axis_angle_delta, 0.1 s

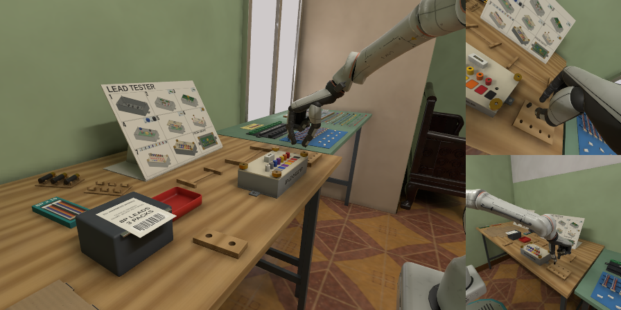R 530 -405 77, 6 0 -100, 100 -3 6, 6, tips 21 47 176, 23 86 178, 9 62 106, -14 57 94, -30 56 85. Base. Camera 255 513 317, 49 -82 -31, -85 -52 2

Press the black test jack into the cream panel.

position: 0.1 0.4 -0.3; gripper: 0.7; thumb: 0.0 0.0 0.0; index: 0.0 0.0 0.0; middle: 0.0 0.0 0.0; ring: 0.0 0.0 -0.1; little: 0.0 0.0 0.0
base: 0.0 0.0 0.0
